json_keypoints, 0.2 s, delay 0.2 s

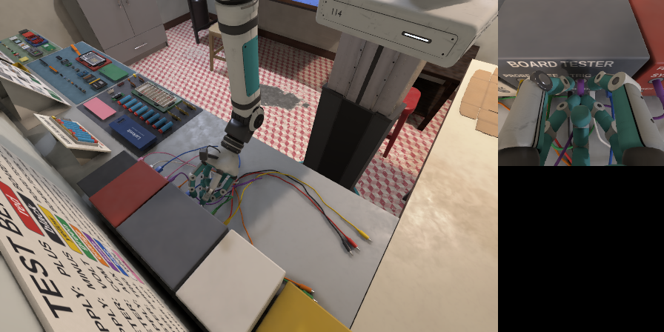R 613 -77 103, 79 10 -60, -41 -64 -65, 22, tips 0 -29 147, 27 -9 146, 3 7 146, 12 -17 93, -9 -1 147. Base. Camera 733 250 669, -40 -45 -80, -72 70 -3
{"arm": {"points": [517.7, -89.1, 175.0, 621.6, -63.2, 117.0, 604.4, -90.3, 89.4], "thumb": [0.0, -28.6, 146.6], "index": [27.1, -8.7, 146.4], "middle": [3.0, 7.1, 146.1], "ring": [12.4, -17.3, 93.0], "little": [-8.6, -1.3, 146.7]}, "base": [0.0, 0.0, 0.000]}

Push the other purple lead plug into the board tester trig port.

{"arm": {"points": [519.6, -89.7, 173.0, 623.7, -64.3, 115.3, 607.5, -90.2, 88.9], "thumb": [0.0, -28.8, 146.7], "index": [27.3, -8.8, 146.4], "middle": [4.4, 2.9, 145.5], "ring": [12.3, -17.3, 93.2], "little": [-0.2, -1.6, 142.5]}, "base": [0.2, 0.0, 0.000]}
